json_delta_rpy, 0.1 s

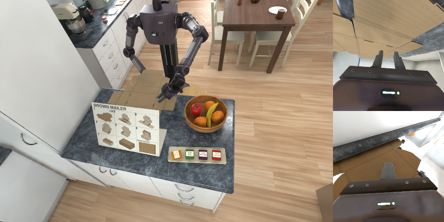R 458 -28 854, 66 57 49, -55 81 -20, 0. L 704 122 953, 26 -69 -68, 93 36 0, 31. Base. Camera 1482 475 1885, -57 -23 -79, -22 97 -13

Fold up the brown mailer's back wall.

{"right": {"position": {"x": 14.6, "y": 18.2, "z": 1.6}, "rotation": {"roll": 2.1, "pitch": 1.7, "yaw": 0.2}}, "left": {"position": {"x": 0.0, "y": 0.3, "z": -3.0}}}
